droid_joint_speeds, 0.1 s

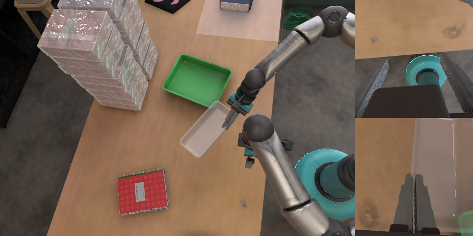R joints 97 34 -118 84 -70 31 -22, 549 -49 110, 35 50 -79, 86 -51 6, 2. L joints 102 25 -88 82 -81 98 -123, 457 71 242, 0 0 -100, 0 -100 0, 80. Torso joints 188. Camera 502 284 1070, 23 -32 -92, -96 -20 -17

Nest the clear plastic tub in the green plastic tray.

[0.39, -0.02, -0.35, 0.05, -0.12, -0.12, 0.72, 1.00, 0.01, -0.02, 0.00, -0.03, 0.00, 0.01, -0.01, 0.00, -0.005]
